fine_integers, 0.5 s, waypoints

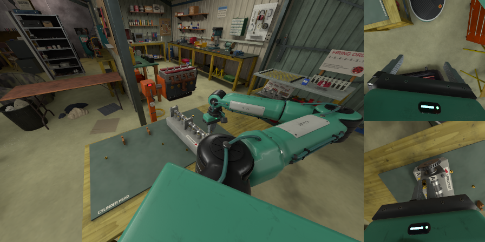R 148 -629 182, 0 0 -100, 65 76 0, 11. L 378 297 574, -1 0 -100, -57 82 0, 110. Base. Head -66 38. Camera 87 -79 668, 32 -71 -62, -91 -41 0
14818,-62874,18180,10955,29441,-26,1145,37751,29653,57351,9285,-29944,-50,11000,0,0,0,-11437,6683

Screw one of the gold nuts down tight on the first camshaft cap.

14799,-62874,18068,17618,26036,-41,21,37753,29656,57347,9284,-29945,-48,11000,11,20,2,-11421,6681
